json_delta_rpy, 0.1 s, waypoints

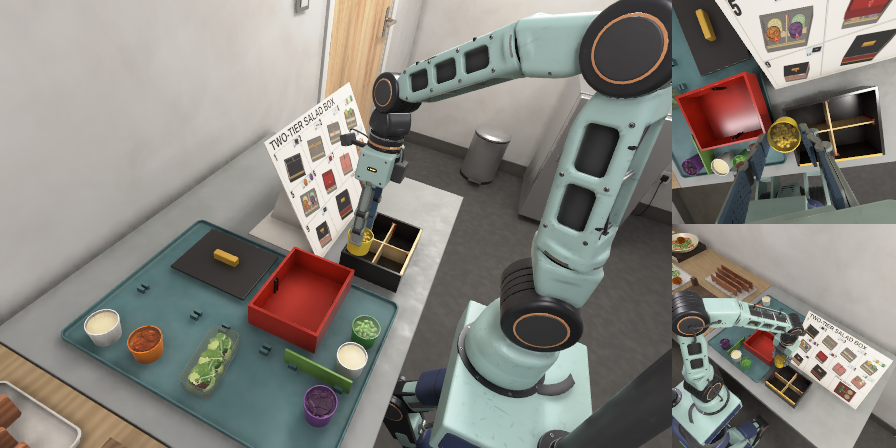R 348 -127 135, 0 15 -99, -2 -99 -15, 53. Base. Camera 207 493 663, 24 -73 -64, -91 -40 12

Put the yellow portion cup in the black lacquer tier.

{"arm": {"position": {"x": -3.3, "y": -40.5, "z": -10.4}, "rotation": {"roll": -0.7, "pitch": 0.0, "yaw": 0.0}, "grip": 0.31}, "base": {"forward": 0.2, "left": 0.1, "turn_left": 0.0}}
